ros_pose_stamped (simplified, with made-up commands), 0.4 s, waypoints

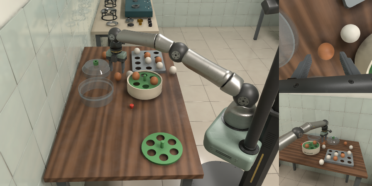R 743 136 75, 0 0 -100, -94 -34 0, 62. Base. Camera -155 1086 872, 49 -64 -60, -79 -61 0
pose: {position: {x: 0.7433, y: 0.1365, z: 0.0753}, orientation: {x: 0.817, y: -0.576, z: 0.001, w: 0.001}}
gripper: {position: 0.0620}
base: {forward: 0.0000, left: 0.0000, turn_left: 0.000}

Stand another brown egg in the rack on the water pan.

pose: {position: {x: 0.7425, y: 0.1375, z: 0.0367}, orientation: {x: 0.817, y: -0.576, z: 0.001, w: 0.001}}
base: {forward: -0.0001, left: 0.0001, turn_left: 0.000}
